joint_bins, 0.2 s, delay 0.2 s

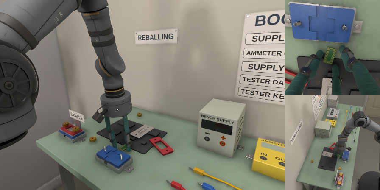R joints 39 -57 44 116 -10 17 -28, 527 12 17, 9 0 -100, -74 67 -6, 47. Torso joints 811. Base. Camera 146 -393 384, 74 59 -31, 61 -79 -4

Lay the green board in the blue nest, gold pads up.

128 128 128 128 128 128 128 66 128 128 128 128
